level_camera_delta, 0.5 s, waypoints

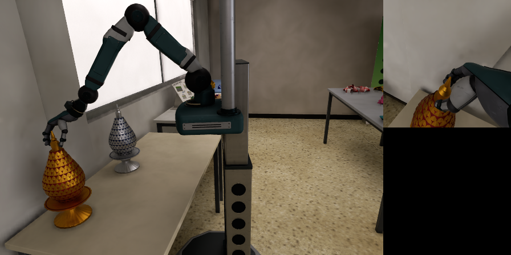R -569 324 889, -15 90 -41, -96 -3 29, 45, tips 15 16 124, 24 76 125, 7 76 125. Base. Camera 677, -2 31 95, 100 6 0

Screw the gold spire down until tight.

R500496499529470483499t500500500i500501500m500500501 B500500500
